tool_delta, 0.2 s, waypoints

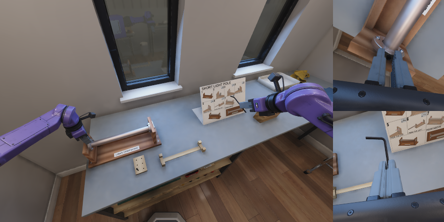R 347 362 400, -18 71 68, 97 0 25, 3. L -438 584 356, 0 100 0, 65 0 -76, 15. Base. Head 0 45. Camera 758, 0 71 71, 100 0 0

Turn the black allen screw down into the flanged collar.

R499501499501500500497 L500500500500500390499 B500500500
